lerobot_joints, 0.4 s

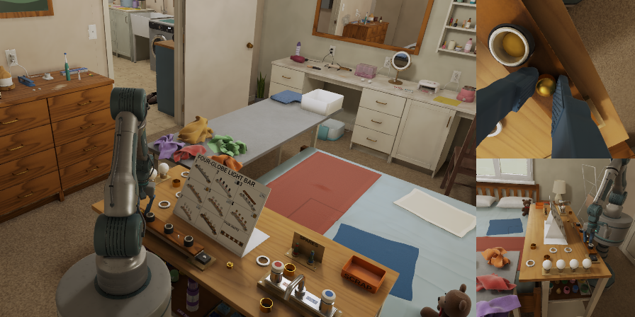R joints -43 35 118 13 27 -10, 359 339 858, -7 7 -100, -66 75 10, 24. Torso joints 187. Base. Camera -488 -788 1863, 72 52 -46, 62 -78 7
{"j1.pos": -42.9, "j2.pos": 35.3, "j3.pos": 118.2, "j4.pos": 12.7, "j5.pos": 26.8, "j6.pos": -9.7, "grip.pos": 26, "t1.pos": 186.6, "forward.pos": 0.0, "left.pos": 0.0, "turn_left.pos": 0.0}

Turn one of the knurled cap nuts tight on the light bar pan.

{"j1.pos": -43.0, "j2.pos": 35.1, "j3.pos": 118.6, "j4.pos": 13.0, "j5.pos": 25.8, "j6.pos": -4.9, "grip.pos": 17, "t1.pos": 186.6, "forward.pos": 0.1, "left.pos": -0.1, "turn_left.pos": 0.0}
